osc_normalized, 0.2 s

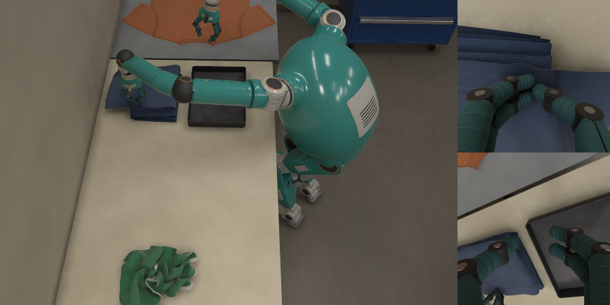R 516 74 197, 14 10 -99, -95 -25 -16, 35, tips 0 -27 145, 12 26 147, -12 25 146. L 615 442 60, -1 1 -100, 82 57 0, 0, tips 0 7 143, 12 -7 145, -12 -6 146. Base. Camera -517 1363 1651, 34 -47 -81, -82 -58 0

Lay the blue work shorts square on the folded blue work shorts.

[0.000, 0.000, 0.000, 0.000, 0.000, 0.000, 0.44, 0.000, 0.000, 0.000, 0.000, 0.000, 0.000, 0.000, 0.000, 0.000, 0.000, -0.001, -0.011, 0.000, 0.000, 0.000, 1.00, 0.000, 0.009, 0.005, 0.000, -0.009, 0.007, 0.000, -0.006, 0.006, 0.000, 0.000, 0.000]
